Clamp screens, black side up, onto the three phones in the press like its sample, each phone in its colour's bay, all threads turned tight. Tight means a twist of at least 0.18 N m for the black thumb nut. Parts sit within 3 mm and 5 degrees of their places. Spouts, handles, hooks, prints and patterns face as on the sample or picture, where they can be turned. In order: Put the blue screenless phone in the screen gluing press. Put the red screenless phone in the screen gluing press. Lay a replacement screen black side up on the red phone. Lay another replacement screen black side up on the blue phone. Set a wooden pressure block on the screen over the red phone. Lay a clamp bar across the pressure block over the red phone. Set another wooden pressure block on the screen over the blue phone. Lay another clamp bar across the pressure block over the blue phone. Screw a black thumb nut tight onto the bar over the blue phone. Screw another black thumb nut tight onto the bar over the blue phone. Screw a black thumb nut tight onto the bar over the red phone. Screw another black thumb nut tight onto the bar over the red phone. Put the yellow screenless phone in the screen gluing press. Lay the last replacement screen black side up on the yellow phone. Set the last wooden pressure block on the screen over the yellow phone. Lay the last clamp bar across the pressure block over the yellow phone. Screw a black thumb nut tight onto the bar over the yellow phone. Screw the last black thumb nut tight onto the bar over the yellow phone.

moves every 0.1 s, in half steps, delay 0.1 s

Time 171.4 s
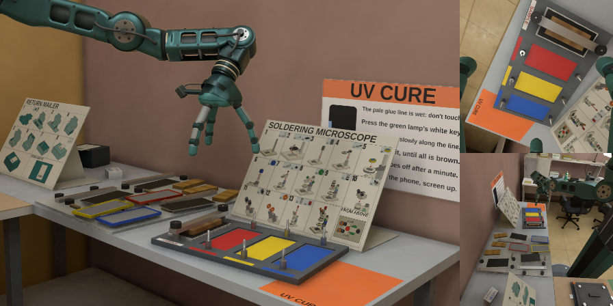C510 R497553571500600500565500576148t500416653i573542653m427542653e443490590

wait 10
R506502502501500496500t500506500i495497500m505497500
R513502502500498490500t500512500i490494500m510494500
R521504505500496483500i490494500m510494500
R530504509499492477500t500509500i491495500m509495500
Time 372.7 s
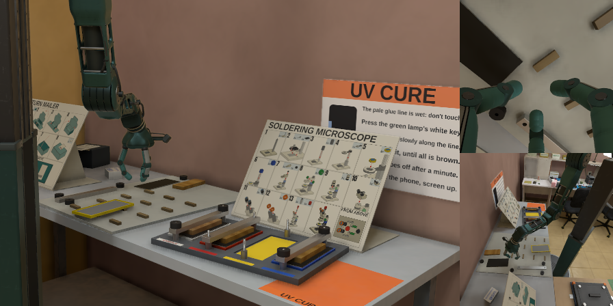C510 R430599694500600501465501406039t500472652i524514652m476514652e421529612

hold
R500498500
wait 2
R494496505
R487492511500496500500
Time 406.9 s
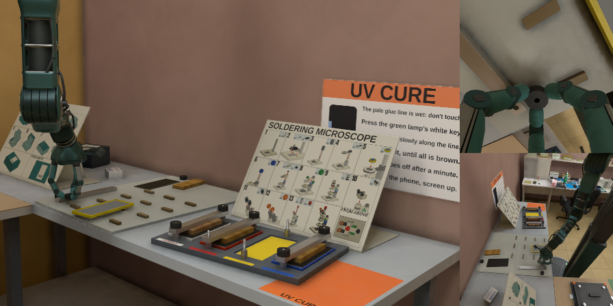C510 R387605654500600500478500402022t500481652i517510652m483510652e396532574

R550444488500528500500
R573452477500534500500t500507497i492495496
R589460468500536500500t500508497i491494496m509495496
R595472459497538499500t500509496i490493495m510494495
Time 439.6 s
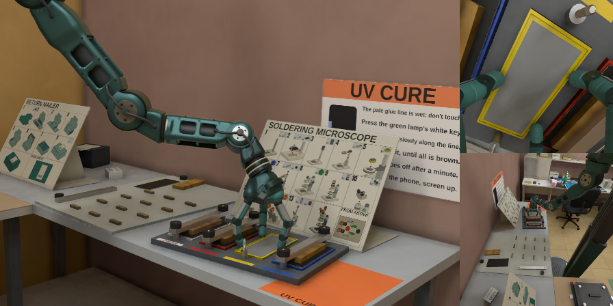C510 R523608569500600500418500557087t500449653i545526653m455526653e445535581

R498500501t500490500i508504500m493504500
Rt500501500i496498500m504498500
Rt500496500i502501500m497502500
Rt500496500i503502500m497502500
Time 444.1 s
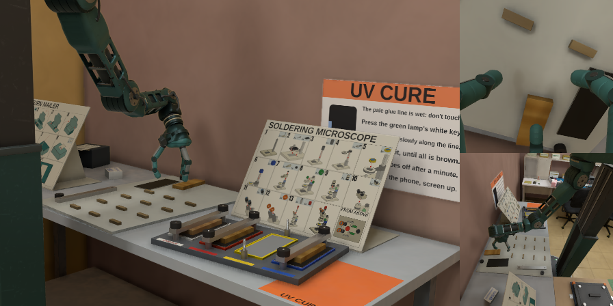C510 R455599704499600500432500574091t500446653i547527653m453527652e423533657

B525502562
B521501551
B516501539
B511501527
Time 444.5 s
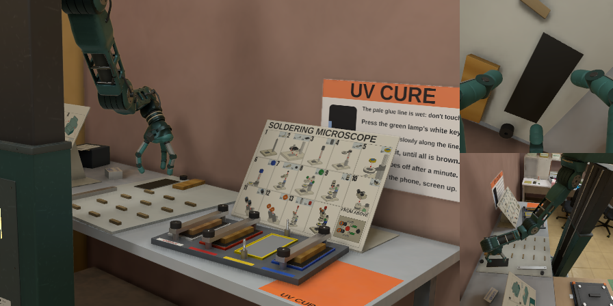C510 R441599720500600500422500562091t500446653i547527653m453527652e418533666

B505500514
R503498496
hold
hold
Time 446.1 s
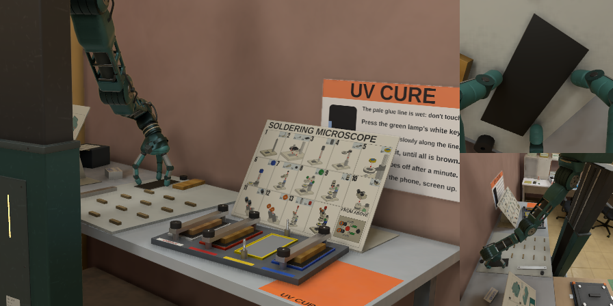C510 R439610724500600500419500559091t500446653i547527652m454527652e418530673

R498506498500502500500i495497500m505497500
Ri490494500m510494500
Ri489494500
Rm510494500
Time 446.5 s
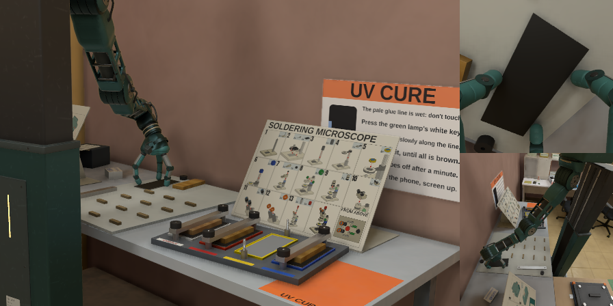C510 R439610724499600501420499559090t500446653i546527652m455526652e418530672

Ri490494500m510494500
Ri490494500m510494500
Ri490494500m510494500
Ri490494500
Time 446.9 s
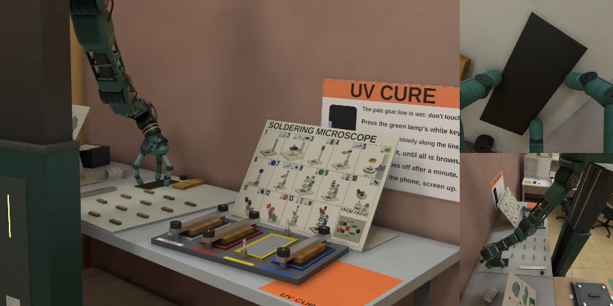C510 R439610724499600501420499559080t500445653i539523653m462522653e418530672

R501508494t500507500i494497499m507496498
Rt500508499i493496498m508495497
Rt500510499i492495498m509495497
Rt500510499i491495497m510494497
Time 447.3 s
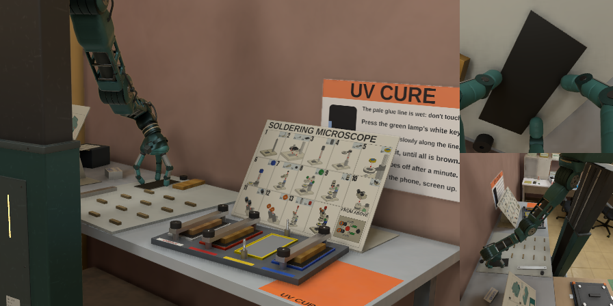C510 R439610724499600501420499560074t500446653i536521652m464521653e418530673

Rt500510499i489494497m512493497
Rt500510499i487493497m513493497
Rt500511499i487492497m514492496
R503500494t500512499i486492497m514492496
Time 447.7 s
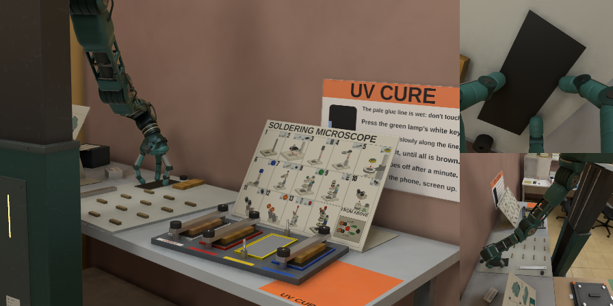C510 R439610724500600500420500560068t500450652i533519652m467519652e417530673

R503490496t500513499i486492496m515491496
R502470498t500515498i486492495m514492495
R502448500t500517497i487492495m514492495
R503438505506498501500
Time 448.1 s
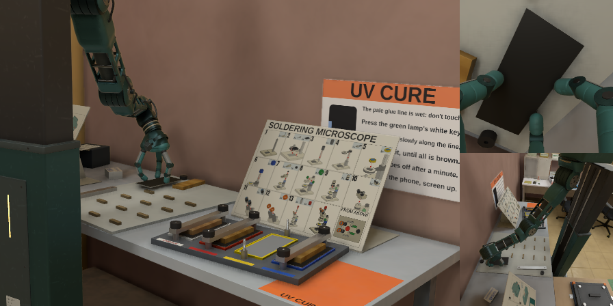C510 R439605724500600500420499560062t500448652i528516651m472516651e417532670

R505442517516494501500t500520497i487492495m515492494
R518454513526490503500
R534462494532488504500
R549470456534486502500
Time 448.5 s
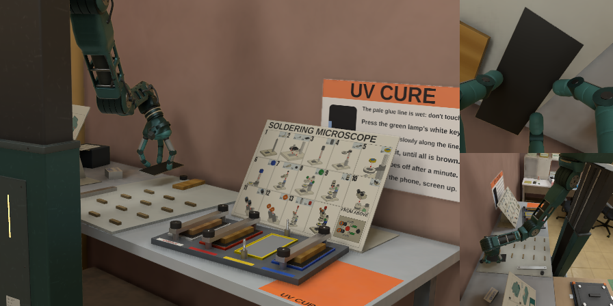C510 R443594726497599516416489554060t500447652i527515650m473515651e419539661

R554474414533484500500
R550480383525484498500
R540486369517484497500
R528492367509484496500
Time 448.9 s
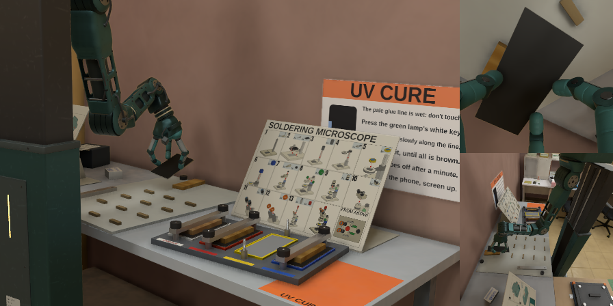C510 R452590708495594533412481542060t500447652i527515650m473515651e419548640

R520496365503484494500
R516500365497488493500
R516502365493490495500
R530502369491494494500
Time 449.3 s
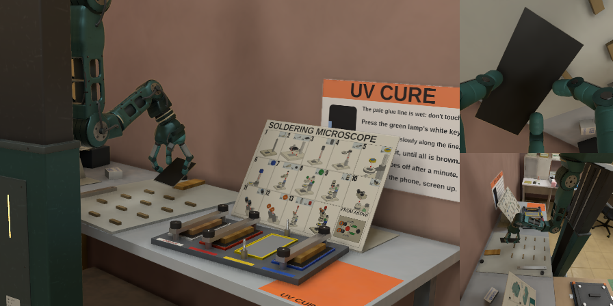C510 R456590680495594533407483533060t500447652i527515650m473515651e411552615

R549502375489500494500
R567502386489506494500
R585502400489512492500
R598500406490516490500
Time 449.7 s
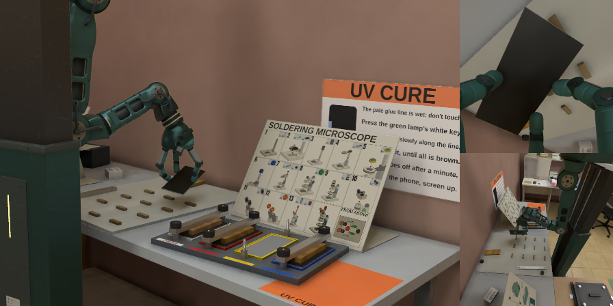C510 R467590655498596527407489534060t500447652i527515650m473515651e401551607

R604500409490516490500
R606498407489516492500
R603498405489514492500
R599498402489512494500
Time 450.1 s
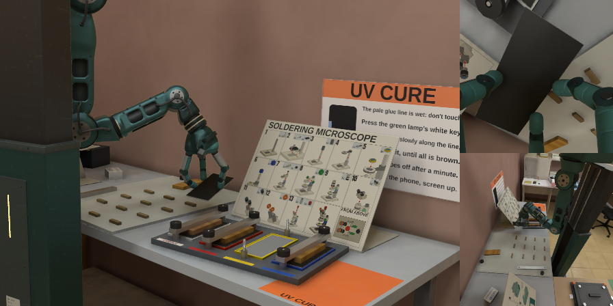C510 R490590632507598520411497546060t500447652i527515650m473515651e409552615

R594500397487512496500
R589502392486510498500
R581502387486510499500
R574504383487508502500
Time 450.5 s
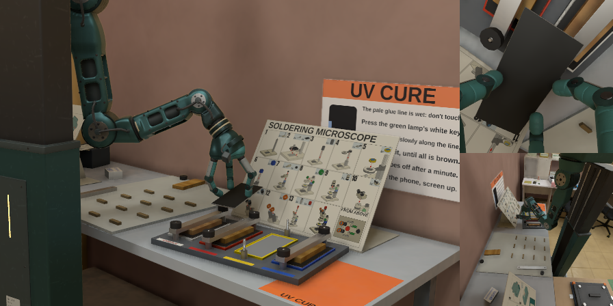C510 R506590613509599512414502551060t500447652i527515650m473515651e420552615

R569504378487508504500
R556506380489506506500
R545506388491504506500
R534508402493504507500
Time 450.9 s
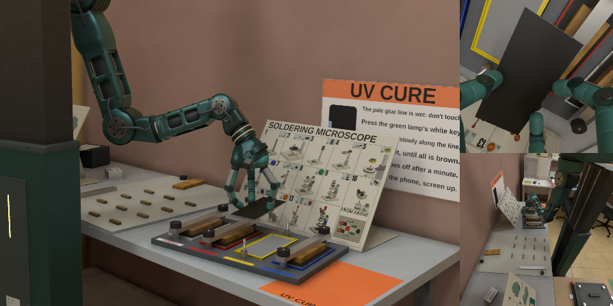C510 R519592585505600504417502555060t500447652i527515650m473515651e438548608

R523508419495502507500
R513506439495502507500
R505504458
R502504476497500504500
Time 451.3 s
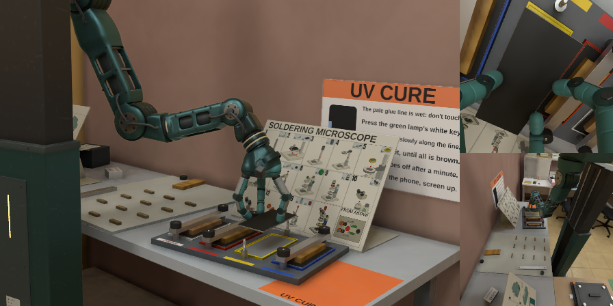C510 R522593572501600501417500556060t500447652i527515650m473515651e445545604

R500502490
hold
hold
R499506506
R498514510500502500500
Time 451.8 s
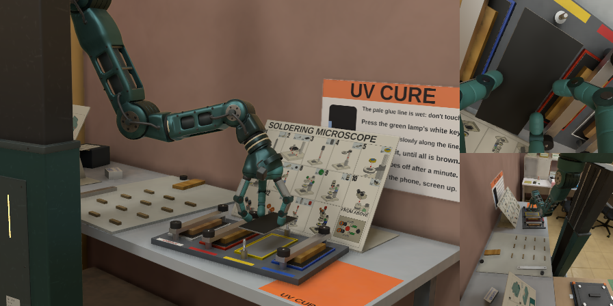C510 R522594570500600500417500556060t500447652i527515650m473515651e446544602

R496528509
R497540506500502498500
R497548504
R500546502
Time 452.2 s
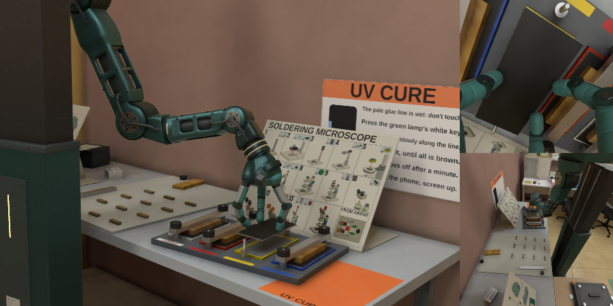C510 R522600572500600500418500557060t500447652i527515650m473515651e445544603

R500536500
R500524498
Rt500515498i496498498m505497498
Rt500505500i511506502m490506502
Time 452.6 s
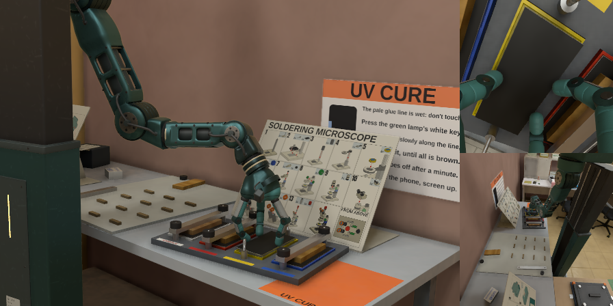C510 R522607572500600500418500557060t500447652i527515650m473515651e445544603

Rt500498500i521512502m479512502
Rt500497500i523514502m476514502
R500502502t500494500i517510500m481511500
Rt500495500i507504500m493504499
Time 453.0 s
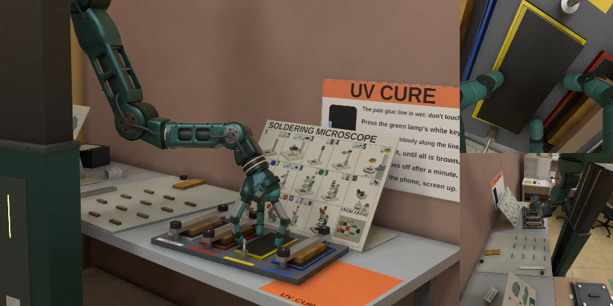C510 R522607572500600500418500557085t500447652i543525653m458525653e445544603

Ri501501500
R500500498t500497500m501499500
R508500491t500498500
R513500486
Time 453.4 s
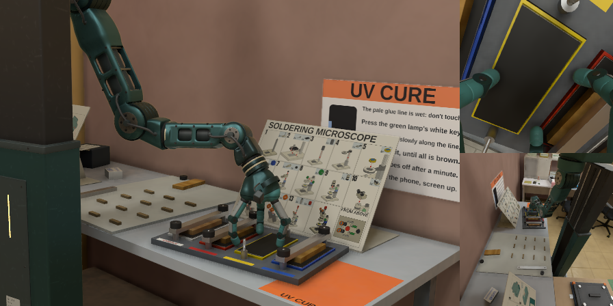C510 R522607572500600500418500557098t500443652i549529653m450529652e445544603

R515500486
R510500492t500501500
R509500496t500502500
R508500501
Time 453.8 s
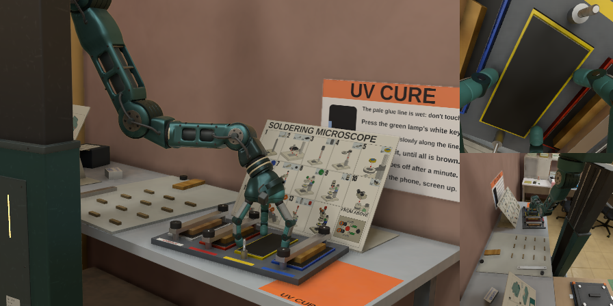C510 R524607569500600501418500557099t500442652i549528653m450529652e448543602

R512498514m502499500
R517498528
R523498539
R527500539m502499500
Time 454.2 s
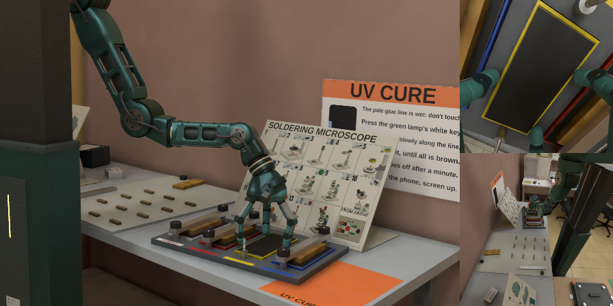C510 R526607572500600500418500557098t500443652i549528653m450529652e449542602

R520500524500502500500
R511500506500504500500
R501500492500506500500m499500500
R499500486
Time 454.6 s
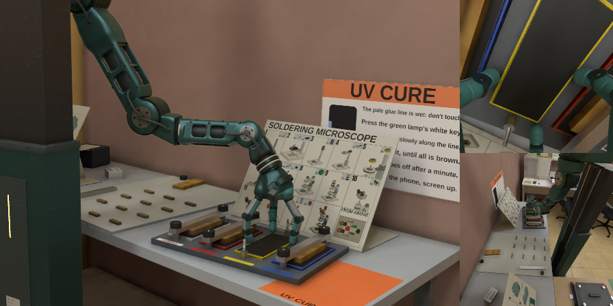C510 R530607577500600500419500558097t500443652i550529653m452528652e452541604

R497500485500502500500i498499500
R498500487
hold
R501498494i497498500
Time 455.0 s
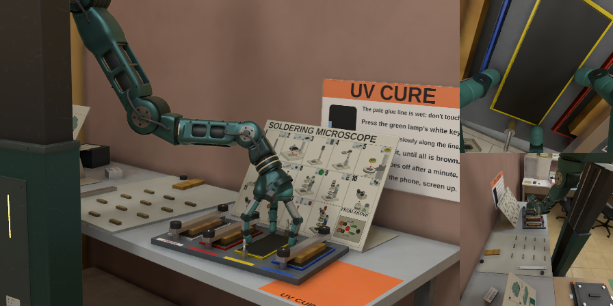C510 R529607575500600501420499560098t500443652i550529653m451528652e452541603

R502494500
R501492504i496498500
R501494504
Ri499500500
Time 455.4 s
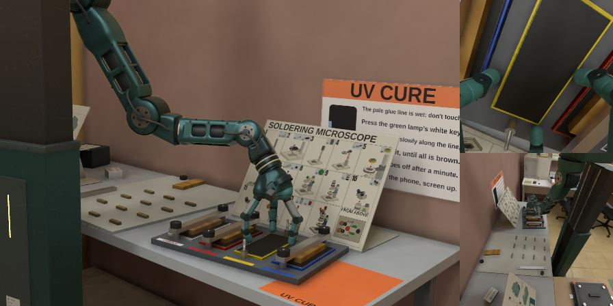C510 R529606575500600500420500560096t500443652i548528652m451528652e452541604

R498498502i501501500
hold
hold
R500490500
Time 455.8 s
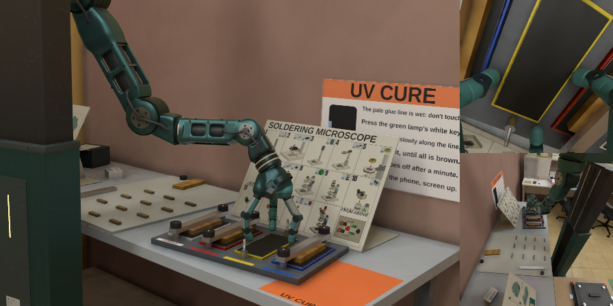C510 R529606576500600500420500560096t500443652i548528653m451528652e452541604

R500476502
R498460510
R494450523t500503500i498499500m503499500
R485448552t500508500i496498500m504497500
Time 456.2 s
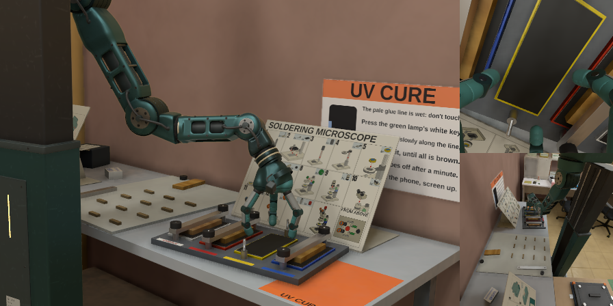C510 R529601576500600500420500560096t500443652i548528652m451528652e451542604

R475454581t500505500
R463466605t500505500i496498500m504497500
R454476618t500504500i496498500m504497500
R445486622500498502500i496498500m504497500
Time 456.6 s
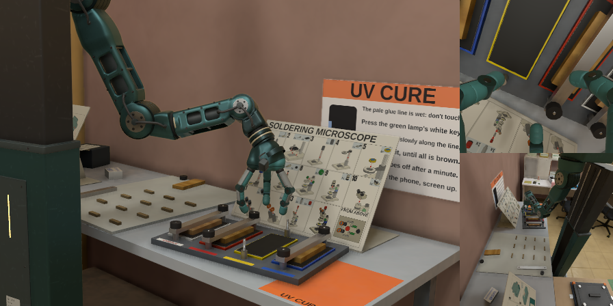C510 R524592591501600500420500560086t500449652i545526652m455526652e445545610

R441492622t500504500i494497500m506497500
R436498619t500501500i498499500m502499500
R434502618t500505499i495497499m505497499
R432502618502498500500t500499500i501500500m499500500
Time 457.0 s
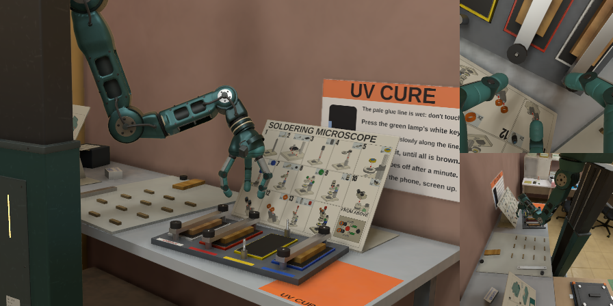C510 R510590619500600499419501559076t500454652i540523653m460523652e432550620

R432502618t500499500
R434502618
R438504621
R445504624502498502500
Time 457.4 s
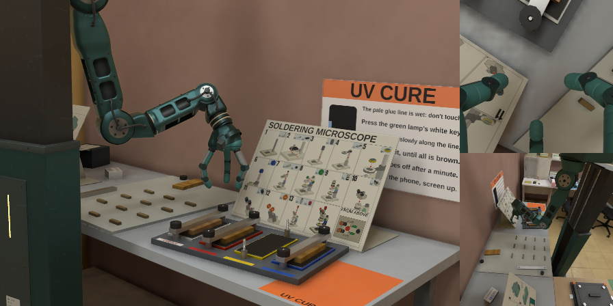C510 R498590641501600500419501558076t500454652i540523652m460523652e426551623

R453506628
R458506631
R462506631
R462508631
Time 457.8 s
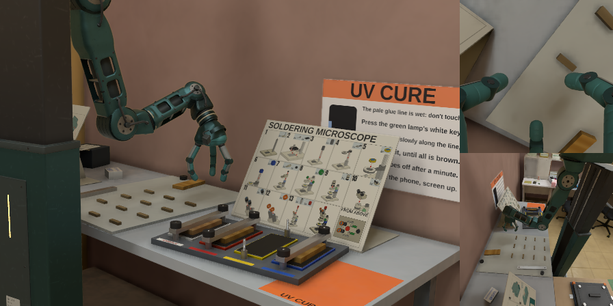C510 R488591666500600500418500558077t500454652i540523652m460523652e427549632

R462508631502498500500
R459510629
R455510624
R453514613
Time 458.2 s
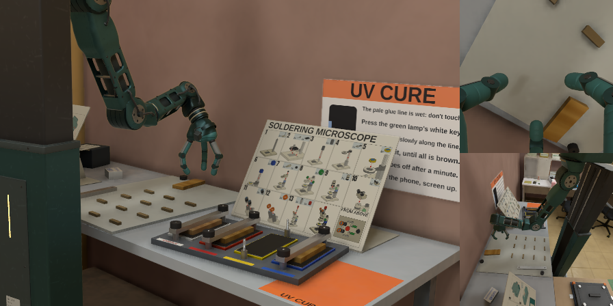C510 R479593693501600500418501557077t500454652i540523652m460523652e431543648

R456514600
R459514580500498500500
R466514563
R476514542
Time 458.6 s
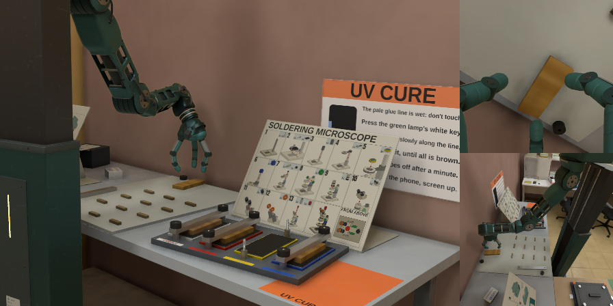C510 R469596716501600499418501557077t500454652i540523652m460523652e430533666

R485510528
R492506513
hold
hold
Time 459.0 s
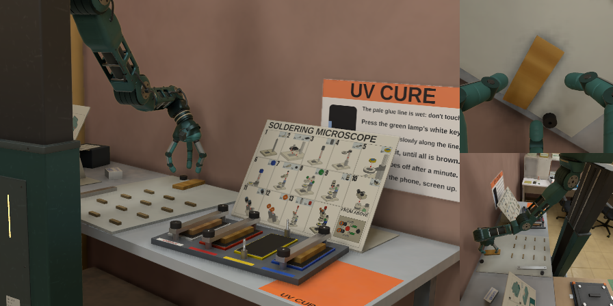C510 R466598721501600500417501556077t500454652i540523652m460523652e430530670

hold
hold
R500508500
R500516498
R500526498
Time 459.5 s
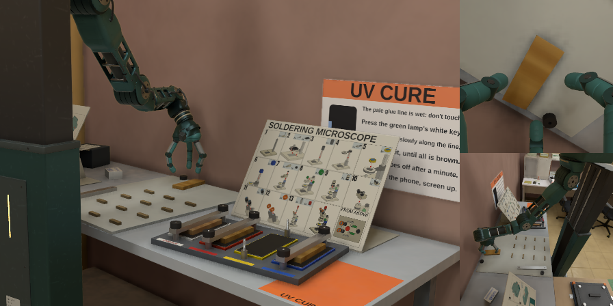C510 R466599721500600500417500556077t500454652i540523652m460523652e430530670

R502534500
R502540500
R500540500
R500530500502500500500
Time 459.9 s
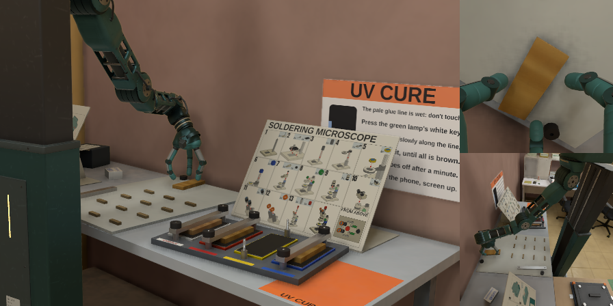C510 R466607721500600500417500556077t500454652i540523652m460523652e431527673

R500520500
hold
R500502500
hold
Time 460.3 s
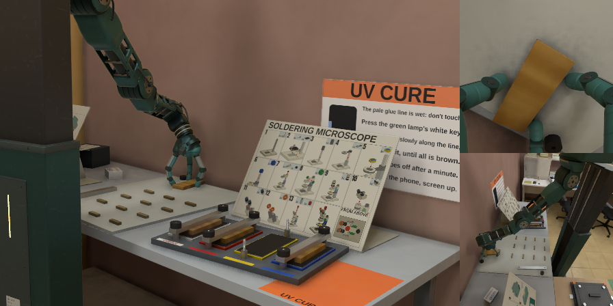C510 R466610721500600500417500556077t500454652i541523652m460523652e432526674

Rt500505500i495497500m505497500
Rt500511500i490494500m510494500
Rt500512500m510494500
Rt500512500i489494500m510494500
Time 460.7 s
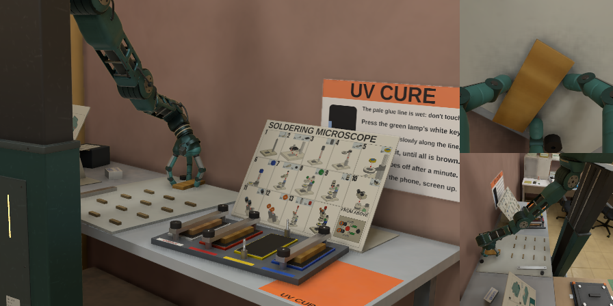C510 R466610721500600500417500556063t500461653i536521653m466519653e432526674

Rt500498500i489494500m499501500
Ri489493499
Ri488493499
Rt500503499i494496499m502499499
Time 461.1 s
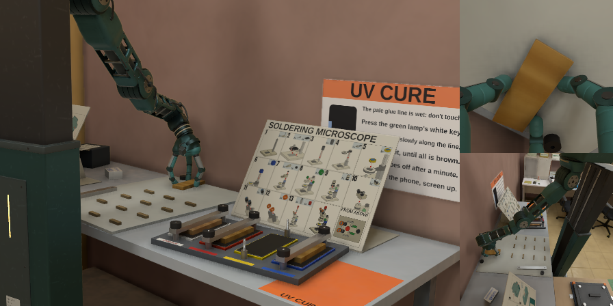C510 R466610721500600500417500556061t500457653i529517653m466520653e432526674

R502502500500500500500t500508498i497498498m507496498
Rt500512497i494496497m511494497
Rt500513497i491494496m512493497
Ri492494497m510494498
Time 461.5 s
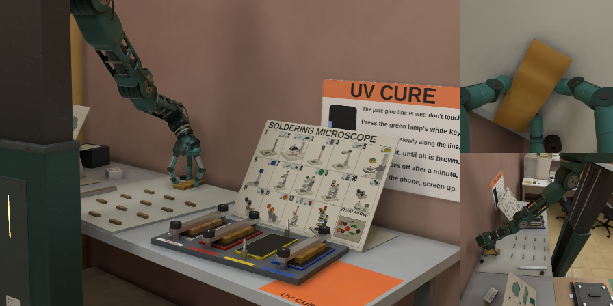C510 R466610721500600500417500556056t500459652i528516652m469518652e432526674

Rt500511498i493494497m507495498
Ri493494498m506495499
Ri494494497m506495498
Ri495494498m505495498
Ri495494498m505494498
R500496500i496493498m505494498
R500486500i496493498m504494498
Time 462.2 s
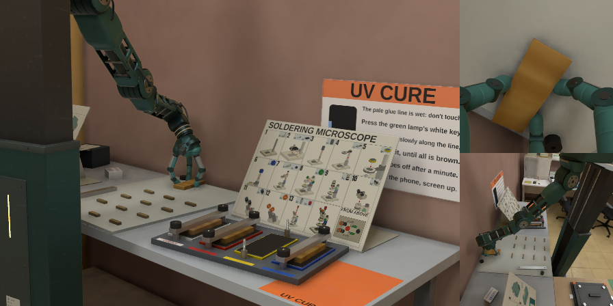C510 R466610721500600500417500556054t500458653i527515652m471517652e432526674

R502468498t500512497i496493498m504494498
R504452491i497492498m504493498
R511444472i497492498m503493498
R520442443i497492498m503493498
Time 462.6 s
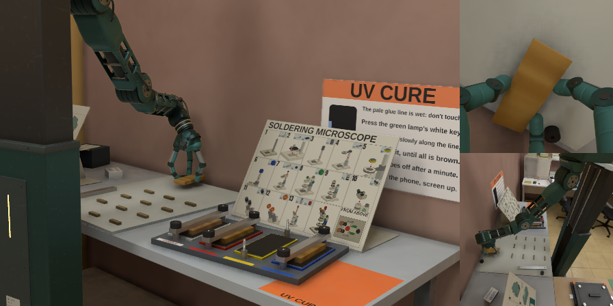C510 R467604721500600501417500556054t500458653i527515652m471517651e431530670

R529448416i497492498m503493498
R534458392500502500500i498492498m502493498
R532470380i498492498m502493499
R527478373i498492498m502493499
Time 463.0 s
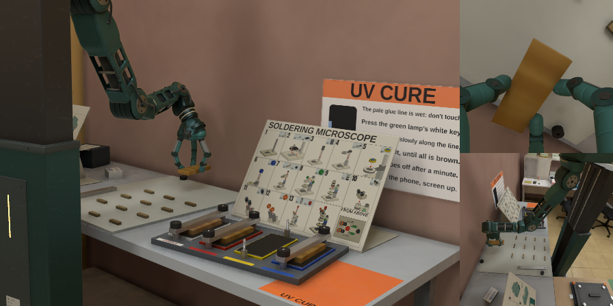C510 R472593705500600501418499557054t500458653i527515652m471517651e429540655

R521486372i498492498m502492499
R515492371i498492499m502492499
R513496372i498492499m502492499
R511498372i498492499m502492499
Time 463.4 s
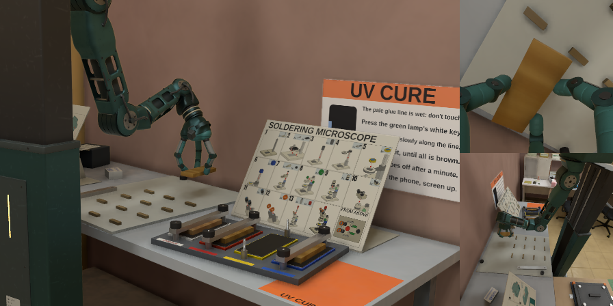C510 R477590678500600501418499557054t500458653i527515651m471517651e425549636

R513500372498502500500i497492498m502492498
R517500373i497492498m502492498
R527502375i497492498m502492498
R540502379i497492498m502492499
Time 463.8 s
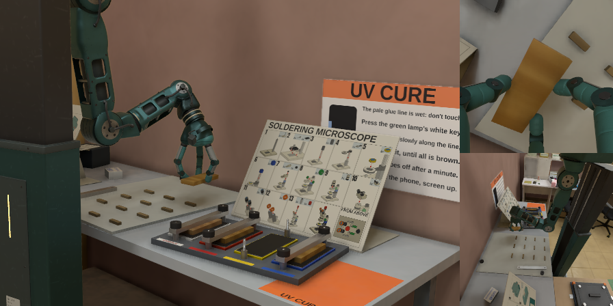C510 R479590652499600501418499558054t500458653i527515652m471517651e417552621

R555502384i497492498m502492499
R569502390t500513497i497492498m502492499
R576502394i497492498m502492498
R580502396i497492498m502492498
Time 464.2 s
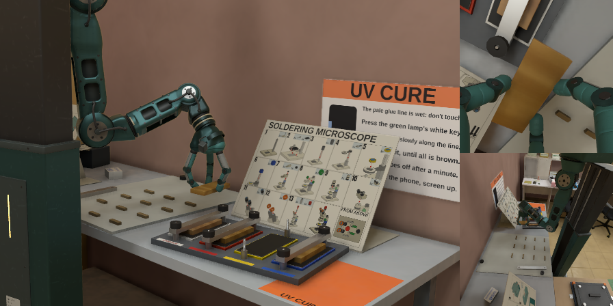C510 R490590627499600501418499558054t500458653i527515652m471517651e416552617

R580504395i497492498m502492498
R578504394498502498500i497492498m501492499
R576504392i497492498m501492499
R571504391i497492498m501492499
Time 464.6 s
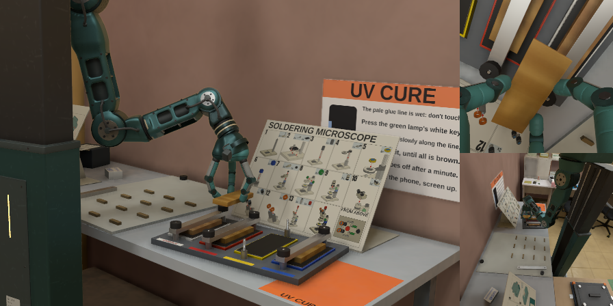C510 R505591605499600501419499558054t500458653i527515652m471517651e428551615

R562504391i497492498m502492499
R553504398i497492498m502492499
R542504412i497492498m502492499
R531506428i497492498m501492499
